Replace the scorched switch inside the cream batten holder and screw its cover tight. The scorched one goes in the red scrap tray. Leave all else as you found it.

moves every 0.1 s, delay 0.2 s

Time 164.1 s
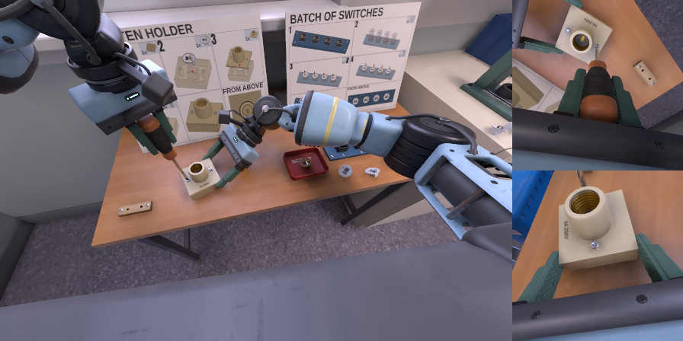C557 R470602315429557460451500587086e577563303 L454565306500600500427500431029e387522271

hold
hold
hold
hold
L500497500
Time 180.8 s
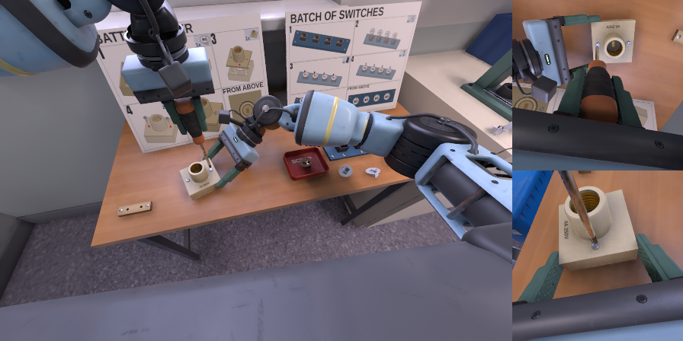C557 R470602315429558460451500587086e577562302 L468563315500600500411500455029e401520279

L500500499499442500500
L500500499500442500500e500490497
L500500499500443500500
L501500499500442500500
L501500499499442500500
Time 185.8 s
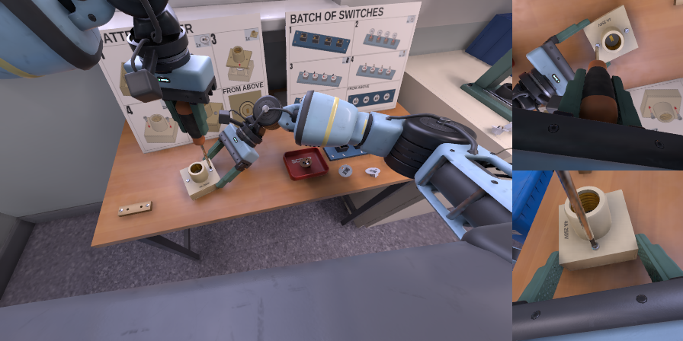C557 R470602315429557460451500587086e577562302 L468563315500600500400500496029e401521280

L500499500499442500500
L500499499500442500500
L500500499500442500500e500490497
L500500499499442500500
L500500499499442500500
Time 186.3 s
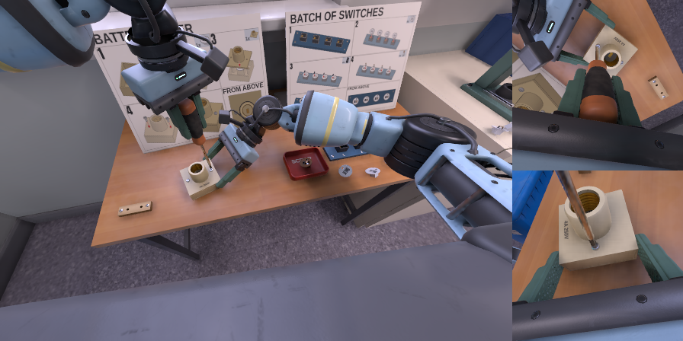C557 R470602315429558460451500587086e577562302 L468563314500600500456500410029e400517278

L500500499500442501500
L501500500500442501500e502488497
L502500500500442500500
L501499500500442500500
L501500500499442500500
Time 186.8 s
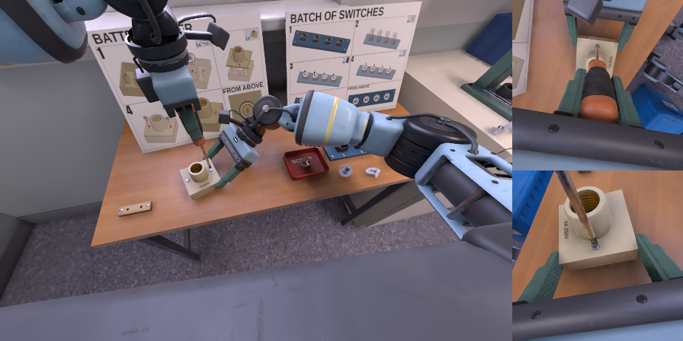C557 R470602315429558460451500587086e577562302 L468564314500600500551500414029e401513277

L501500500499442500500e503487496
L501500500500443501500
L501499500500442501500
L500500501500442500500
L500500501500442500500e503487495
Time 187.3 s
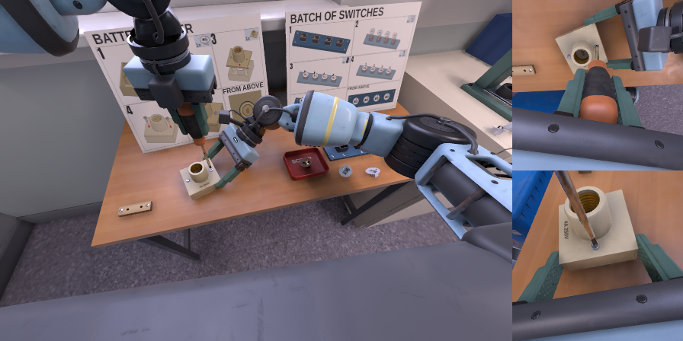C557 R470602315429558460451500587086e577562302 L469564314500600500599500515029e403506275

L500500500499442500500
L500499501499446500500
L500500501500467500500
L500500500500488501500
hold
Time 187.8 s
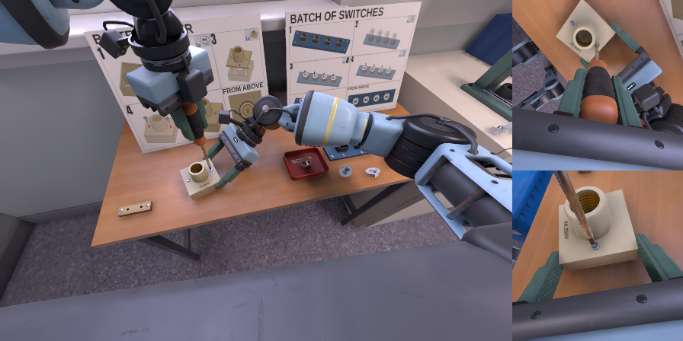C557 R470602315429558460451500587086e577562302 L469564315501600500538500592029e404500273

L500499500500500500500
L500500500
L500504500
L501508500500504500500e498511505
L501506500500524500500e495518507
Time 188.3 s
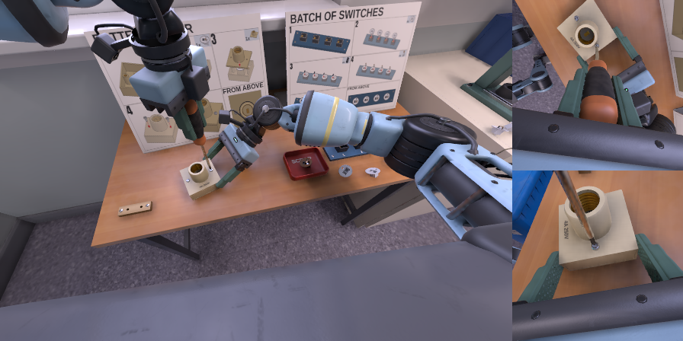C557 R470602315429558460451500587086e577562302 L469564315500600500534500594029e405500273

L500503500500546499500e495517506
L499503500500556499500
L499503499500558499500
L499503500501559499500
L499503500501559499500e497511503
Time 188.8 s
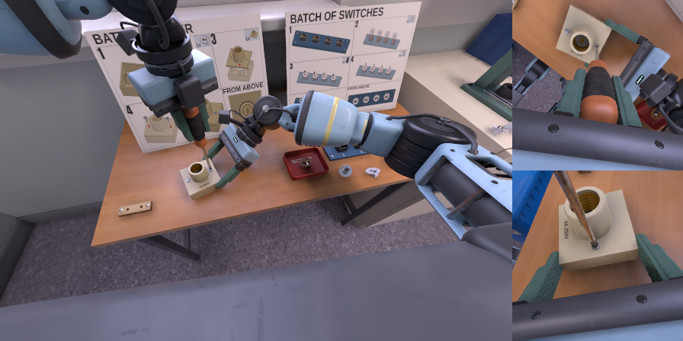C557 R470602315429558460451500587086e577562303 L469565314500600500585500553029e402508276

L499503500501558499500
L499503500501558499500
L499503501501559500500
L499503501501559500500e498509502
L499503501501556499500e497502499
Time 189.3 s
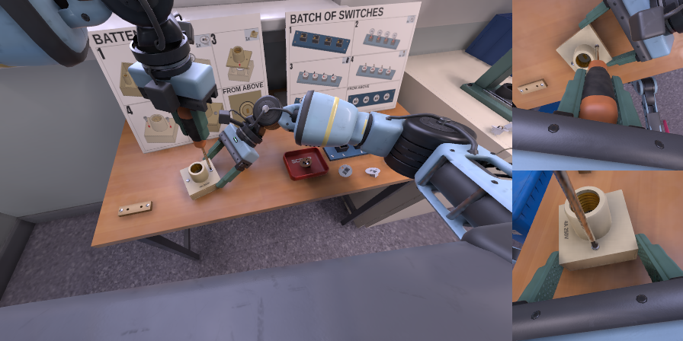C557 R470602315429558460451500587086e577562303 L468565314500600500586500449029e401514278

L499503502501554499500
L500503502501555499500
L500502502501558499500e499508502
L500502502501559499500
L500502502501559499500
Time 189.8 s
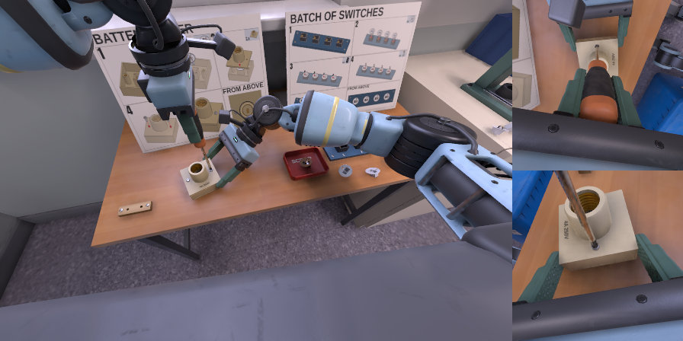C557 R470602315429558460451500587086e577562303 L468565314500600499499499400029e401517278

L500502502501558499500e499509502
L500502502501558499500
L501502502501559499500
L501502502501559499500e501507502
L501502502501558499500
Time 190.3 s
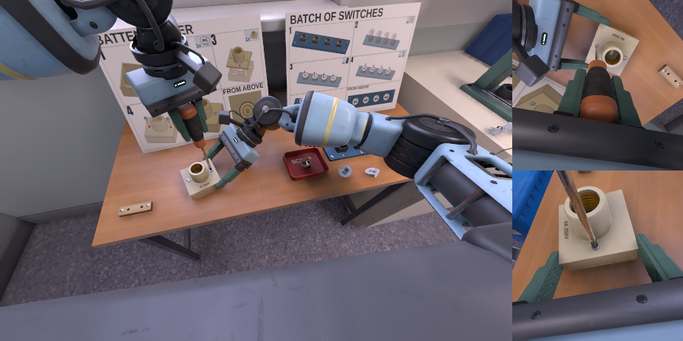C557 R470602315429558460451500587086e577563302 L468566315500600500417500445029e400521280

L501502501501557499500
L501498501501539500500
L501494501
L500493500500484500500e500492498
L500497499500458500500e498491497
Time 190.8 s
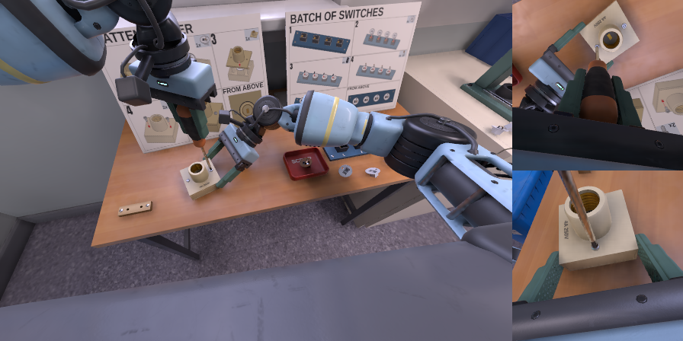C557 R470602315429558460451500587086e577562302 L468565315500600500408500538029e401524280

L499499500500445500500
L499500499500443500500
L499500499499443500500e500492498
L500499499499442500500
L500499499500442500500
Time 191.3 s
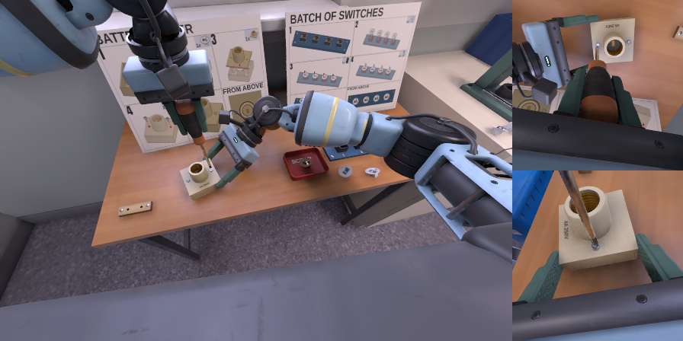C557 R470602315429558460451500587086e577563302 L468564315500600500409500459029e401520279

L500500498500442500500e500490497
L500500499500442500500
L501500499500442500500
L501500499499444500500
L501500499499446500500
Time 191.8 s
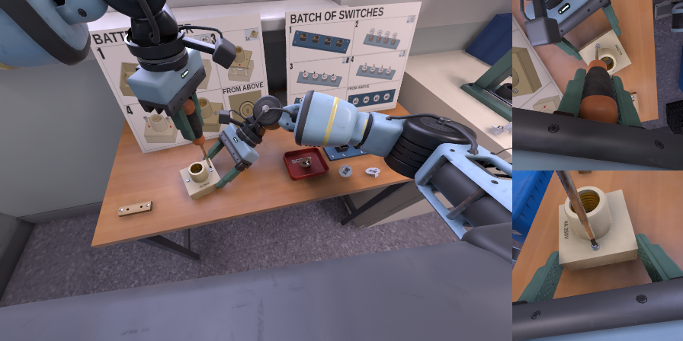C557 R470602315429558460451500587086e577562302 L468564314500600500484500401029e400516278

L501500500500446501500
L501499500500444501500
L501500500500442500500
L501500500500442500500
L501500500499442500500e503489497
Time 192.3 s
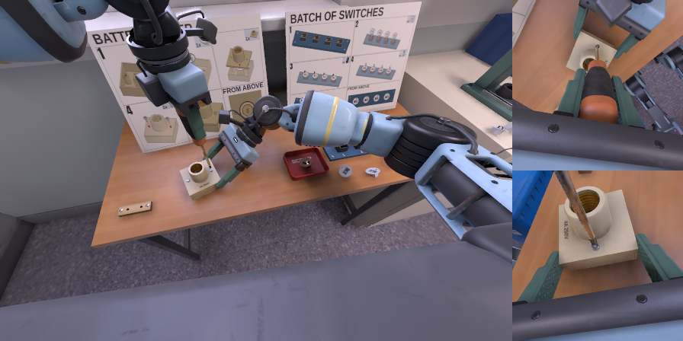C557 R470602315429558460451500587086e577562302 L468564314500600500577500436029e401512277

L502499501499442500500
L501499501500443501500
L500500501500442501500
L500500501500442500500e505486496
L500500501500443500500
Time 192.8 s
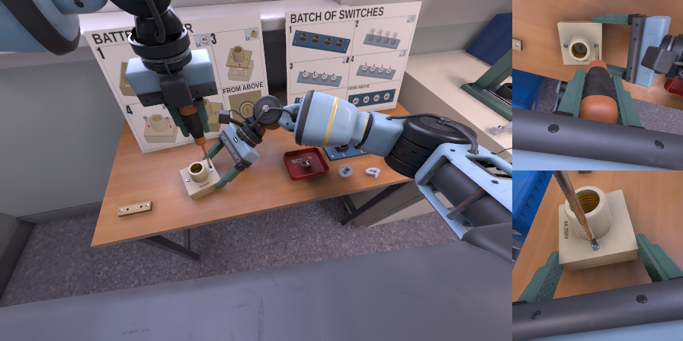C557 R470602315429558460451500587086e577562302 L469563314500600500587500549029e403506275

L500500500499457500500
L500500500499480500500
hold
hold
L500501500
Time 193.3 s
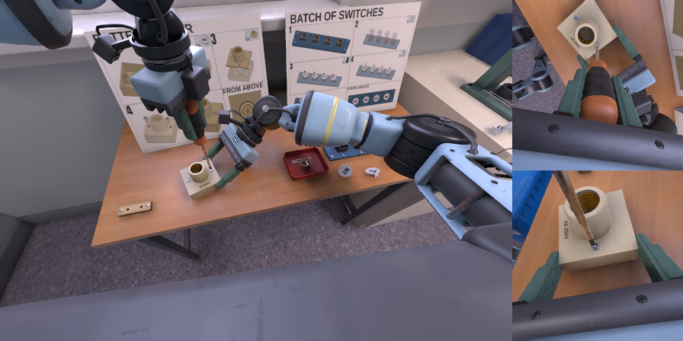C557 R470602315429558460451500587086e577562302 L469564315500600500534500594029e404502274

L500506500
L499510500500503500500
L499508500500516500500
L499506500500531500500
L499506500500539500500
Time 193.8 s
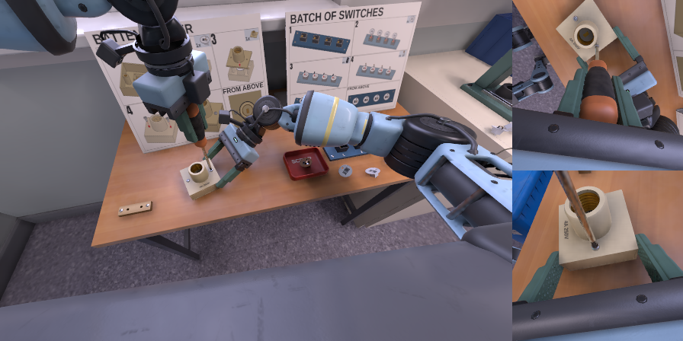C557 R470602315429558460451500587086e577563303 L469565315500600500543500590029e404503275

L499506499501541500500e497508502
L499506499501540500500e497508502
L499505500501540500500e496509502
L498505501500540500500e497510503
L498505501500541500500e496509502
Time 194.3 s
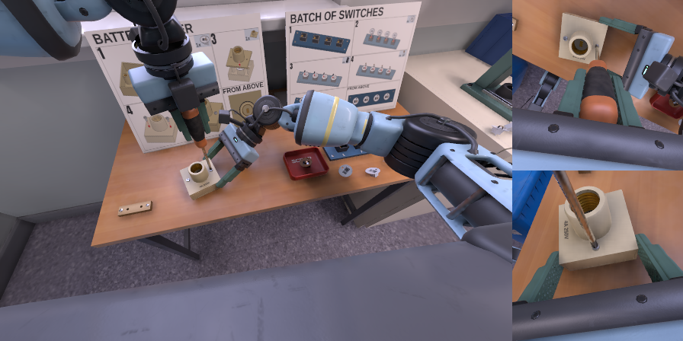C557 R470602315429558460451500587086e577562303 L469565314500600500589500545029e403506276

L498505501501541500500e496510502
L499505501501540500500e497509502
L499505501501540500500e497509502
L499505501501540500500e498508502
L498505501501540499500e496509501
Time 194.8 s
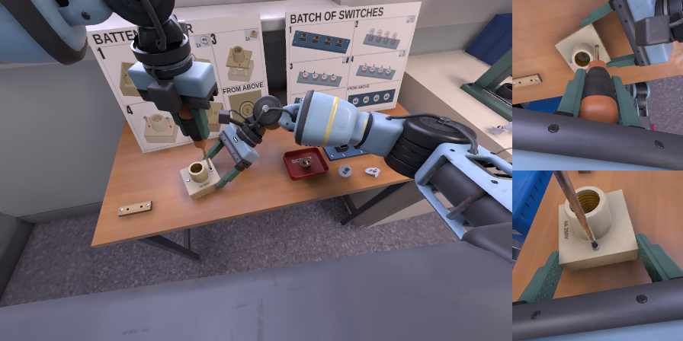C557 R470602315429558460451500587086e577562303 L468566314500600499594500465029e401511277

L498505501501541499500e496509501
L499505502501541500500
L499505502501540500500
L499505502501540499500
L499505502501540499500
